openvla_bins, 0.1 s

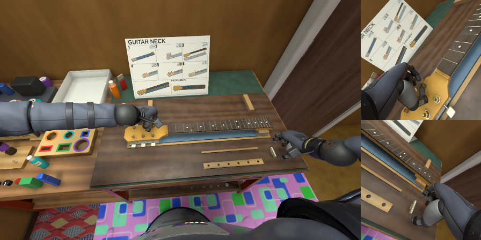R 407 119 639, 0 59 81, -7 -81 58, 36, tips 15 11 125, 15 82 126, 6 43 74, -10 40 66, -22 39 60. L -125 22 692, -1 59 81, -32 77 -56, 10, tips 18 -29 106, 18 -65 108, 6 -44 74, -9 -40 66, -21 -39 59. Base. Head -9 54. Camera 1493, 0 -59 -81

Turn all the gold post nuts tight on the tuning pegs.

128 128 128 128 128 128 97 128 128 128 128 128 128 128 128 128 128 128 128 128 128 128 128 130 131 128 130 131 23 128 126 128 128 130 128 128 128 128 128 128 128 128 128 128 128 128 128 128 128
